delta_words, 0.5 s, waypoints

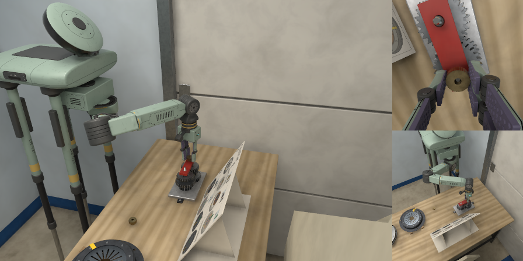R -40 792 1217, -1 100 0, -83 0 57, 28. Base. Camera 925, -1 48 88, 100 2 0

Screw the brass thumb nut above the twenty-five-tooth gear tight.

R up 2 ccw 63 open 13
